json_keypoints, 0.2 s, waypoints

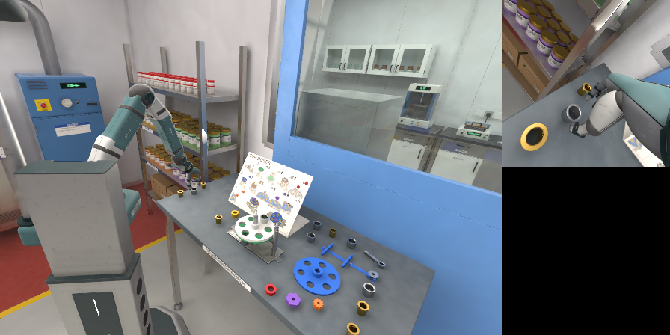R 461 -289 59, 0 0 -100, 80 -60 0, 37, tips 15 11 124, 15 82 126, 7 44 74. Base. Camera -800 -455 729, 91 -12 -40, -11 -99 5
{"arm": {"points": [461.7, -288.1, 179.3, 438.4, -271.2, 59.4, 484.1, -305.8, 59.3], "thumb": [15.1, 10.9, 124.5], "index": [15.1, 82.5, 125.5], "middle": [6.5, 43.9, 74.2]}, "base": [0.0, 0.0, 0.000]}

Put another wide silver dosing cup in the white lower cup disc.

{"arm": {"points": [464.8, -284.8, 178.6, 442.1, -267.6, 58.6, 487.9, -302.1, 58.7], "thumb": [15.1, 10.8, 124.4], "index": [15.1, 83.3, 125.5], "middle": [6.5, 43.2, 73.4]}, "base": [0.1, 0.0, 0.000]}
